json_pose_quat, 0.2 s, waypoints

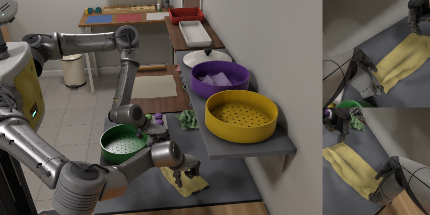R 665 -192 63, 0 1 -100, 79 62 1, 26, tips 14 21 134, 16 80 135, 7 46 80, -11 43 72. L 585 -15 60, 0 0 -100, -96 -29 0, 27, tips 14 -21 134, 16 -81 136, 7 -47 80, -11 -43 72. Base. Camera 524 -1027 919, 6 84 -54, 100 -9 -3
{"right": {"position": [0.665, -0.192, 0.063], "rotation": [0.001, -0.438, -0.899, -0.004], "gripper": 0.026, "thumb": [0.014, 0.021, 0.134], "index": [0.016, 0.080, 0.135], "middle": [0.007, 0.046, 0.080], "ring": [-0.011, 0.043, 0.072]}, "left": {"position": [0.585, -0.015, 0.060], "rotation": [0.002, 0.802, -0.597, 0.001], "gripper": 0.027, "thumb": [0.014, -0.021, 0.134], "index": [0.016, -0.081, 0.136], "middle": [0.007, -0.047, 0.080], "ring": [-0.011, -0.043, 0.072]}, "base": [0.000, 0.000, 0.000]}

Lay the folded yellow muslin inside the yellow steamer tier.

{"right": {"position": [0.660, -0.187, 0.065], "rotation": [0.014, -0.496, -0.868, -0.019], "gripper": 0.023, "thumb": [0.014, 0.025, 0.134], "index": [0.016, 0.077, 0.135], "middle": [0.007, 0.047, 0.079], "ring": [-0.011, 0.043, 0.071]}, "left": {"position": [0.590, -0.010, 0.059], "rotation": [0.012, 0.773, -0.635, 0.007], "thumb": [0.013, -0.021, 0.134], "index": [0.016, -0.081, 0.135], "middle": [0.007, -0.047, 0.081]}}
